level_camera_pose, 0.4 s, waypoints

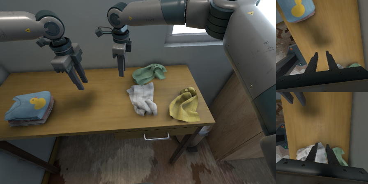R -79 444 524, -5 100 0, 10 1 99, 35. L -249 436 427, 8 100 -1, 13 -1 99, 35. Base. Head -5 49. Camera 1419, 0 75 66, 100 0 0
R480611381495600500510501599035 L438609357508600499513499599035 B500500500 E500500

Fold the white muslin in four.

R499623381487599498480499598035 L454618370525597501490501599035
